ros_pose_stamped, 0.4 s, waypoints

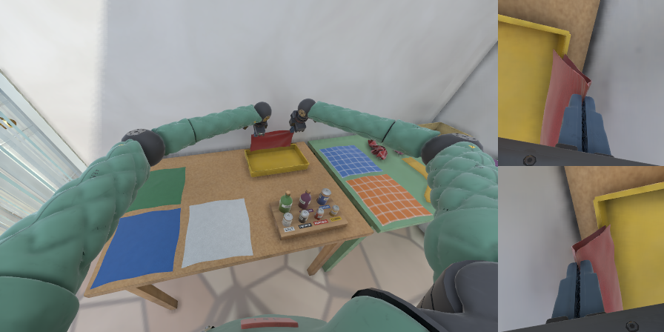R 952 -459 175, 50 0 -86, -86 0 -50, 2. L 953 -237 177, 49 0 -87, 87 0 49, 2. Base. Head -12 42. Camera 148 -26 694, 72 -15 -68, -21 -98 0
right_pose: {position: {x: 0.9522, y: -0.4595, z: 0.1754}, orientation: {x: -0.681, y: 0.684, z: -0.183, w: 0.184}}
right_gripper: {position: 0.0020}
left_pose: {position: {x: 0.9534, y: -0.2367, z: 0.1766}, orientation: {x: 0.685, y: 0.683, z: 0.180, w: 0.180}}
left_gripper: {position: 0.0020}
base: {forward: 0.0000, left: 0.0000, turn_left: 0.000}
head: {pan: -0.210, tilt: 0.734}

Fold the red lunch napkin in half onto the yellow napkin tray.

right_pose: {position: {x: 0.9533, y: -0.4607, z: 0.1487}, orientation: {x: -0.681, y: 0.684, z: -0.185, w: 0.184}}
right_gripper: {position: 0.0000}
left_pose: {position: {x: 0.9546, y: -0.2374, z: 0.1499}, orientation: {x: 0.685, y: 0.682, z: 0.179, w: 0.182}}
left_gripper: {position: 0.0000}
base: {forward: 0.0000, left: -0.0002, turn_left: -0.001}
